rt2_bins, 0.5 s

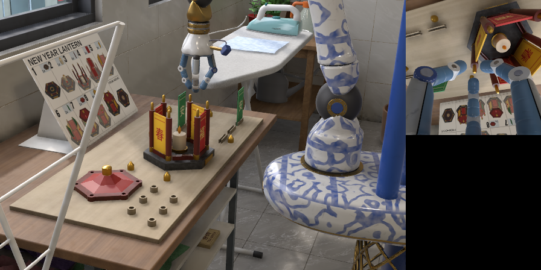R 439 -123 204, 2 -1 -100, 81 58 1, 24, tips 0 -20 147, 17 10 146, -17 10 147. Base. Camera 187 1442 671, 14 -92 -36, -99 -16 3

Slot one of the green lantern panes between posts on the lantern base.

0 154 73 121 129 129 55 212 128 128 128 128 128 128 128 128 128 128 128 128
